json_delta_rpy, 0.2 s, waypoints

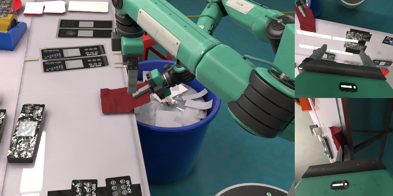R 536 -361 773, 84 -1 -54, -54 1 -84, 2. L 616 -28 1121, 0 0 -100, 0 100 0, 110. Camera 725 739 1679, -16 -76 -63, -99 15 7

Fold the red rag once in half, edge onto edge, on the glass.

{"right": {"position": {"x": 0.2, "y": -0.3, "z": 0.2}, "rotation": {"roll": -0.1, "pitch": -0.1, "yaw": 0.0}, "grip": 0.00}, "left": {"position": {"x": -0.1, "y": 0.0, "z": 0.0}, "rotation": {"roll": -0.1, "pitch": -0.1, "yaw": 0.0}}}
